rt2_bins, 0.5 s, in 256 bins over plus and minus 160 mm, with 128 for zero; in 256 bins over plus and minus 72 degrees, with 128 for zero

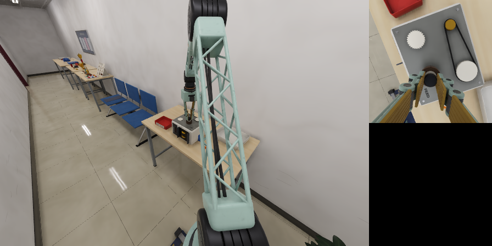R 658 -557 233, 0 0 -100, -46 -89 0, 28. Camera 41 146 806, 57 -60 -56, -72 -69 0

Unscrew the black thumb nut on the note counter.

0 128 128 128 128 128 204 228
